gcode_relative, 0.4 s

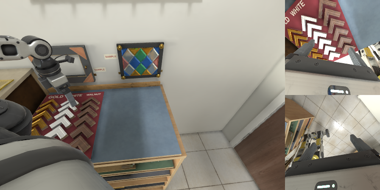R 273 -374 360, 0 0 -100, 0 -100 0, 110. L 227 525 189, 1 1 -100, -8 -100 -1, 110. Base. Head 35 43. Camera 108 48 546, 60 42 -68, 57 -82 0

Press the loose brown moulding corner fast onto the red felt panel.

T2 G91 G1 X-53.4 Y-16.4 Z-0.1 A0.0 B0.0 C0.0 S110.0
